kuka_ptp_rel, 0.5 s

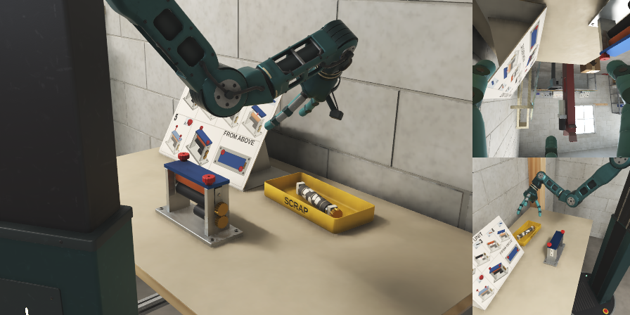R joints 50 31 83 41 -91 -151, 498 -216 266, 31 77 -56, -70 58 41, 148, tips 0 -85 153, 73 42 152, -73 42 153. Torso joints 810. Base. Camera -688 -453 552, 91 26 -33, 28 -96 0

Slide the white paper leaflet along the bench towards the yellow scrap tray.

END
